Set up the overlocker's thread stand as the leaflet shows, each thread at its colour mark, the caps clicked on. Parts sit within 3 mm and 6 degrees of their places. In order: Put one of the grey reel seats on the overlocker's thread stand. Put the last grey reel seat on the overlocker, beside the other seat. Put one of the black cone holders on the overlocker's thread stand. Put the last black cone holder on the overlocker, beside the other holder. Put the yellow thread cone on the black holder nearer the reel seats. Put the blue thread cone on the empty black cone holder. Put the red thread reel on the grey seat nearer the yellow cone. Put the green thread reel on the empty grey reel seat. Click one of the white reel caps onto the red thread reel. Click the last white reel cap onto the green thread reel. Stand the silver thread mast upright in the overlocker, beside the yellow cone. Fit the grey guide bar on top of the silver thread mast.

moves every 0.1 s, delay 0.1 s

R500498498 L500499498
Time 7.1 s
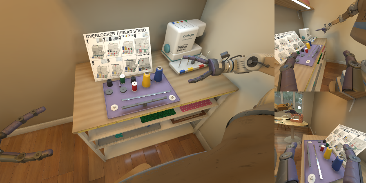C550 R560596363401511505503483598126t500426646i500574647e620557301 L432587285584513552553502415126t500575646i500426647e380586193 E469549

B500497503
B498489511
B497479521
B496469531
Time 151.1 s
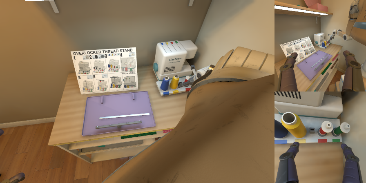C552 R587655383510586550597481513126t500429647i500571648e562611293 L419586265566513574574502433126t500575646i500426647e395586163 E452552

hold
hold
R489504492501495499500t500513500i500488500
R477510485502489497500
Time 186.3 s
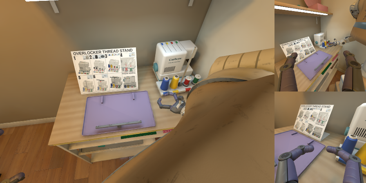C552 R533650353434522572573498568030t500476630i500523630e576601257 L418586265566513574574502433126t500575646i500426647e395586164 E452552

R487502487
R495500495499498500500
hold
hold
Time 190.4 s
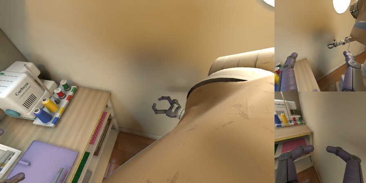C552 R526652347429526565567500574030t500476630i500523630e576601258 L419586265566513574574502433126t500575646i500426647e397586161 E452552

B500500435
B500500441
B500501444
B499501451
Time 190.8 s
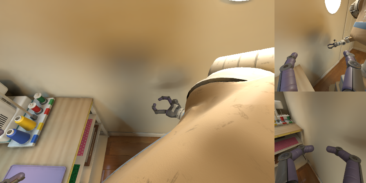C552 R526652347429526565567500574030t500476630i500523630e576601257 L418586265566513574574502433126t500575646i500426647e396586161 E452552

B499500457
B500500462
B500500469
B500500474
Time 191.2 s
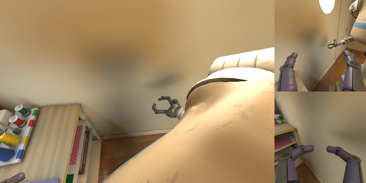C552 R526652347429526565568500574030t500476630i500523630e576601257 L418586265566513574574502433126t500575646i500426647e396586162 E452552

B500500481
B500500489
hold
hold
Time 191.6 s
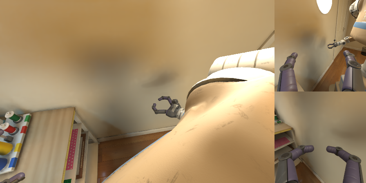C552 R526652347429526565568500574030t500476630i500523630e576601256 L418586265566513574574502433126t500575646i500426647e395586163 E452552

hold
E506499
E524499
E551498
E582497
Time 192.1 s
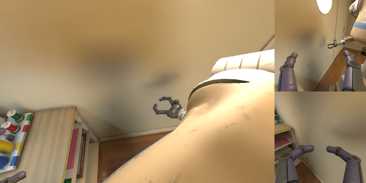C552 R530652346431526567570500572030t500476630i500523630e577601254 L419586267568513572573502431126t500575646i500426647e393586167 E454552

E612496
E636496
E654495
E662495
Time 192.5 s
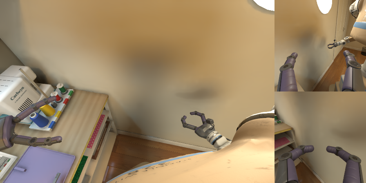C551 R574652324464526590593500537030t500476630i500523630e580601220 L442587296591513538538502408126t500575646i500426647e377586215 E478551

E662495
E654495
E637496
E613496
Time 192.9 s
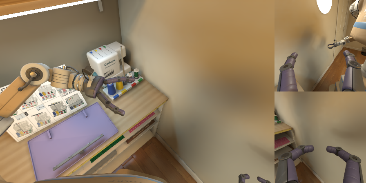C550 R617653254529526592595500470030t500476630i500523630e555602170 L497587317595513472471502404126t500575646i500426647e395587295 E517549

E583497
E549498
hold
hold
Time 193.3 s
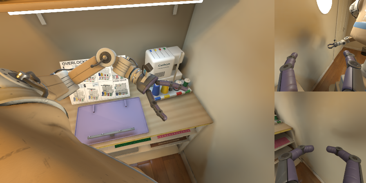C549 R617653204563526573575500434030t500476630i500523630e527602152 L532587310576513436435502424126t500575646i500426647e430587331 E541549

hold
hold
hold
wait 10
L491510501501497502500t500495500i500506500
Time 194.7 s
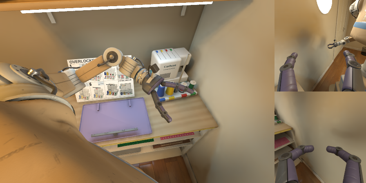C549 R616653201566526571573500432030t500476630i500523630e525602151 L535587309574513434433502426126t500575646i500426647e433587333 E542549

L481523504502493504500t500488500i500512500
L473533507503490505500t500488500i500512500
L470539509503489505500t500490500i500511500
L470541509503489506500t500493500i500511500
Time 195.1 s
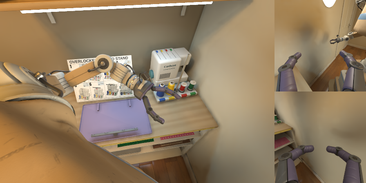C549 R616653201566526571574500432030t500476630i500523630e525602151 L527599312580520443441501419107t500562646i500438647e423588329 E542549

L470542509503488507500t500495500i500511500
L469541508503488507500t500495500i500511500
L468542507503488507500t500494499i500511497
L469541507502488507500t500493500i500511493
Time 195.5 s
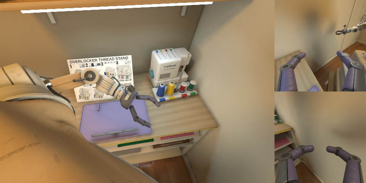C549 R616653201566526571574500432030t500476630i500523630e525602151 L514617317586530458456499410087t500555646i500452647e408586320 E542549

L469541506502487508500t500492500i500512487
L467541505502487508500t500492498i500512487
L466540505502487507500t500492495i500511491
L466540505502486507500t500492492i500503496
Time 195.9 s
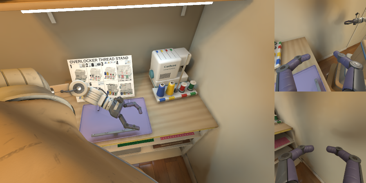C549 R616653201566526571574500432030t500476630i500523630e525602151 L500635320588540475474498404060t500544645i500468633e398583310 E542549

L466538503502486507500t500490489i500502499
L465536502501486507500t500489489i500503500
L463536502501486507500t500491492
L461536500501485507500t500495498i500501500
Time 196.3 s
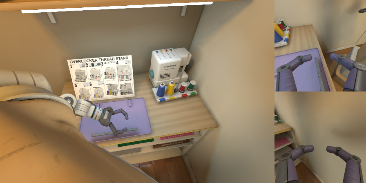C549 R617653201566526571573500432030t500476630i500523630e525602151 L485652323587549494494498400042t500531632i500472631e392583298 E542549

L463532499501486507500t500501504i500508497
L469526499501488506500t500506502i500501499
L478519499501491505500t500500498
L489510499500495503500i500497501
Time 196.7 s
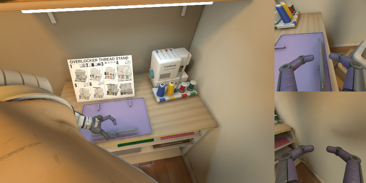C549 R617653201566526571573500432030t500476630i500523630e525602152 L470666323582556511513500401039t500532633i500476630e390583287 E542549

hold
Lt500497499
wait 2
Lt500499500
L501498500
L502498500
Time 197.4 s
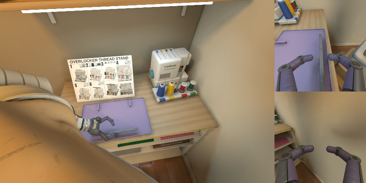C549 R617653201566526571573500432030t500476630i500523630e525602152 L468667323581557513516500401036t500527630i500474630e389583285 E542549

L502498500
hold
hold
hold
L503511500
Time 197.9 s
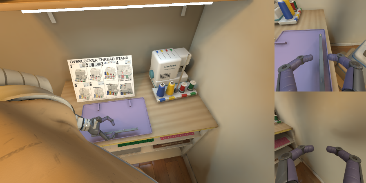C549 R617653201566526571573500432030t500476630i500523630e525602152 L468667323581557513516500401036t500527630i500474630e389583285 E542549

L505523500
L505528500500501500500
L503526500
L501520500
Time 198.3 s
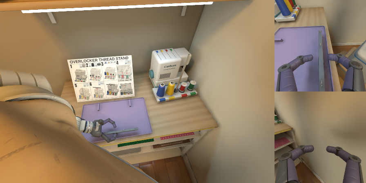C549 R617653201566526571573500432030t500476630i500523630e525602152 L470675323581557512515500401036t500527630i500474630e394589286 E542549

L500514500
L500507499
hold
hold
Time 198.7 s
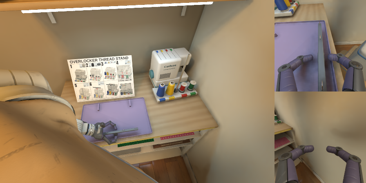C549 R617653201566526571573500432030t500476630i500523630e525602151 L470682323581557512515500401036t500527630i500474630e398593288 E542549

Lt500496500i500505500
hold
Lt500496500i500505500
Lt500497500i500505500
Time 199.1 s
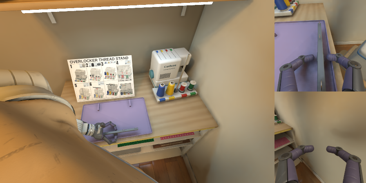C549 R617653201566526571573500432030t500476630i500523630e525602152 L470682323581557512515500401028t500523630i500478630e398593288 E542549

Li500505500
Lt500503500i500505500
Lt500503500i500505500
Li500505500
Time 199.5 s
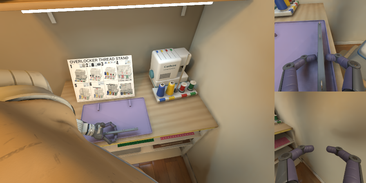C549 R617653201566526571573500432030t500476630i500523630e525602152 L470682323581557512515500401023t500523630i500484630e398593288 E542549

Li500505500
Li500505500
L501499500t500496500i500502499
Lt500491497i500508494
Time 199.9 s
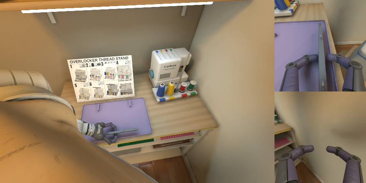C549 R617653201566526571573500432030t500476630i500523630e525602151 L470682323581557512515500401019t500524630i500488631e398593287 E542549

Lt500486494i500516489
Lt500485492i500520486
Lt500487493
Lt500485493i500522486
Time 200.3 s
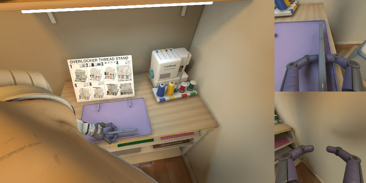C549 R617653201566526571573500432030t500476630i500523630e525602152 L470682323581557512515500401012t500518629i500490629e398593288 E542549

Lt500485492
Li500523485
Li500523484
hold
hold
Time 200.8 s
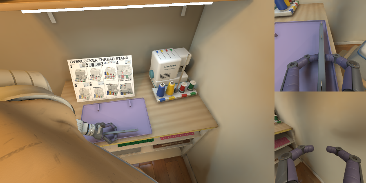C549 R617653201566526571573500432030t500476630i500523630e525602152 L470682323581557512515500401011t500518629i500490630e398593288 E542549

L500499500
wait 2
L500488500
L501477501
L504473503
L509474507
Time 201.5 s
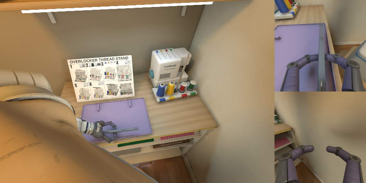C549 R617653201566526571573500432030t500476630i500523630e525602152 L470676324581557512515500401011t500518629i500490630e395591287 E542549

L518478514
L528480521500499499500
L534484525
L534488524500498500500
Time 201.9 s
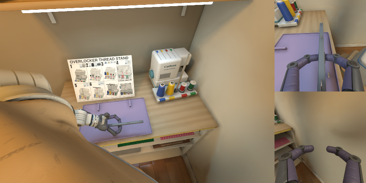C549 R617653201566526571573500432030t500476630i500523630e525602152 L479667330581557513516500401011t500518629i500490630e394589289 E542549

L528492519
L521494513
L510497506
L503498501
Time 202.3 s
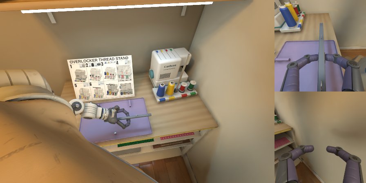C549 R616653201566526571573500432030t500476630i500523630e525602151 L489664338581557514517500402011t500518629i500490630e400593294 E542549

hold
hold
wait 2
B504498499
B513492499
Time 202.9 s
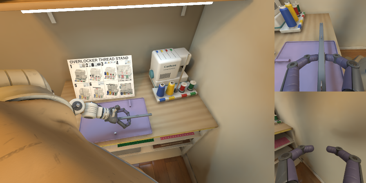C549 R617653201566526571573500432030t500476630i500523630e525602151 L490664338581557514517500402011t500518629i500490630e400594294 E542549

B522486500
L505499501500500501500 B525485500
B519489500
hold
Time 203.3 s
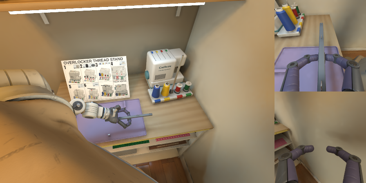C549 R617653201566526571573500432030t500476630i500523630e523602151 L490664338581557514517500402011t500518629i500490630e398594294 E542549

Li500523483
hold
hold
hold
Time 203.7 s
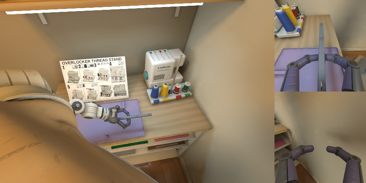C549 R617653201566526571573499432030t500476630i500523630e526602152 L490664338581557514517500402011t500518629i500490630e401594295 E542549

hold
hold
hold
L509489508
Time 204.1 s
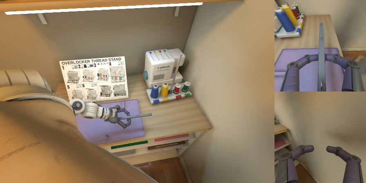C549 R616653201566526571573500432030t500476630i500523630e525602151 L490664338581557514517500402011t500518629i500490630e400594294 E542549

L519479518499500499500
L527470527499501499500
L532466530499501499500
L532464530
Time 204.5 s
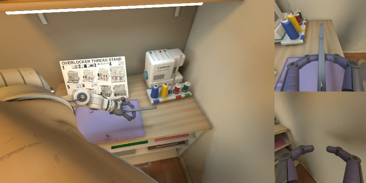C549 R617653201566526571573500432030t500476630i500523630e525602151 L498655346581556513517499401011t500518629i500490630e403594301 E542549

L532462530499501499500
L532462530
L532462529
L533462529500499499500
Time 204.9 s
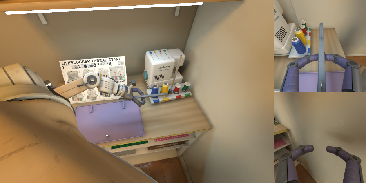C549 R616653201566526571573500432030t500476630i500523630e525602151 L512640359582556512516497401011t500518629i500490630e412593314 E542549

L533463528
L534465527
L536465528
L538465527
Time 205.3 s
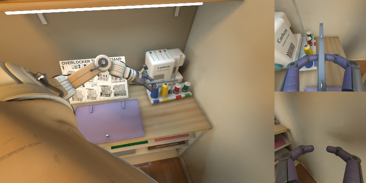C549 R616653201566526571573500432030t500476630i500523630e525602151 L526625371583555512516497401011t500518629i500490630e425591327 E542549

L538465526500499499500
L537464524
L535462523
L534460522
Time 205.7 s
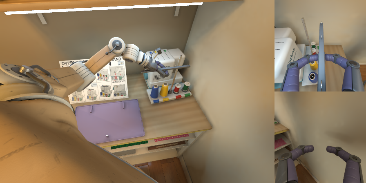C549 R616653201566526571573500432030t500476630i500523630e525602151 L543611383583554512517496402011t500518629i500490630e443583337 E542549

L535459521501498499500t500485492i500523482
L538464519501496501500
L541472517501495502500
L538483512502494503500
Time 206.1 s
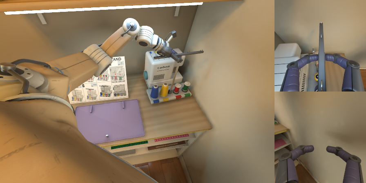C549 R616653200566526571573500432030t500476630i500523630e525602151 L559596392582555515520497402011t500518630i500490630e461570344 E542549

L530494507502493503500
L515499504502495502500
L504499501
hold
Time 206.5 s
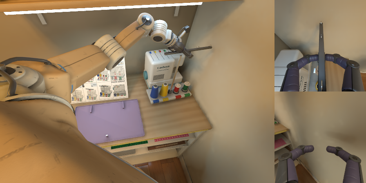C549 R616653200566526571573500432030t500476630i500523630e524602151 L569594396579558522527500404011t500518630i500490630e474561343 E542549

hold
hold
hold
L499498498
L498498497
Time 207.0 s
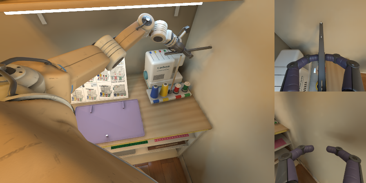C549 R616653200566526571573500432030t500476630i500523630e524602151 L569594396579557522527500404011t500518630i500490630e474561343 E542549

hold
hold
hold
L494498501
L489499504
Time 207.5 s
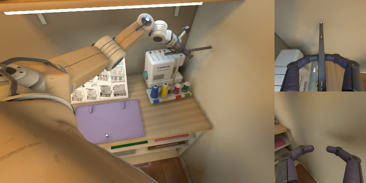C549 R616653200566526571573500432030t500476630i500523630e524602151 L569594395579557522527500404011t500518630i500490630e474562343 E542549

L486499505500501500500
L486500505
L488500504
L492501502
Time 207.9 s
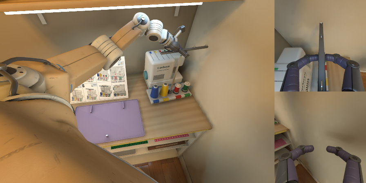C549 R616653200566526571573500432030t500476630i500523630e524602151 L564594398579557522526500404011t500518630i500490630e471562344 E542549

L495500500
L498499499
hold
hold
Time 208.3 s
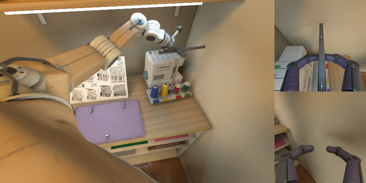C549 R616653200566526571573500432030t500476630i500523630e524602151 L562595399579557522526500404011t500518630i500490630e470562344 E542549

hold
L499499498
L499501498500501500500
L499502499
L499502498
L499503498
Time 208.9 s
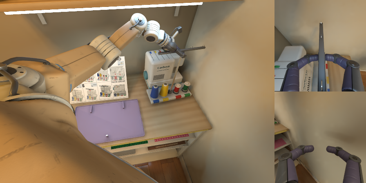C549 R616653200566526571573500432030t500476630i500523630e524602151 L562596399579557521525500403011t500518630i500490630e470562344 E542549

L499504499
L499504499
L499504499
L499504498
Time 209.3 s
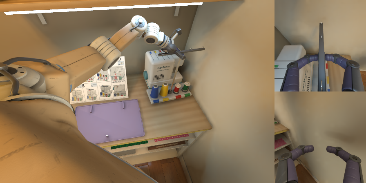C549 R616653200566526571573500432030t500476630i500523630e524602151 L562598399579557521525500403011t500518630i500490630e470563344 E542549

L500504498
L500503498
L499504498
L499504499t500486493i500524481
